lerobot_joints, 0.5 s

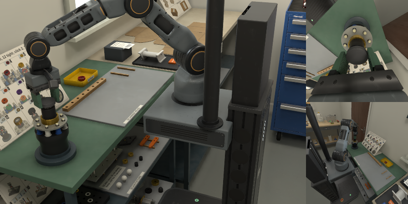R joints -47 36 76 0 68 69, 430 393 1037, 0 0 -100, 38 92 0, 53. Torso joints 526. Base. Camera -353 1289 1626, 36 -80 -47, -92 -40 -3
{"j1.pos": -46.8, "j2.pos": 36.4, "j3.pos": 76.1, "j4.pos": 0.0, "j5.pos": 67.6, "j6.pos": 69.3, "grip.pos": 56, "t1.pos": 526.4, "forward.pos": 0.0, "left.pos": 0.0, "turn_left.pos": 0.0}

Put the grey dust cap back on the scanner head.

{"j1.pos": -46.7, "j2.pos": 36.8, "j3.pos": 76.8, "j4.pos": 0.0, "j5.pos": 66.4, "j6.pos": 69.3, "grip.pos": 41, "t1.pos": 526.4, "forward.pos": 0.1, "left.pos": 0.0, "turn_left.pos": 0.0}
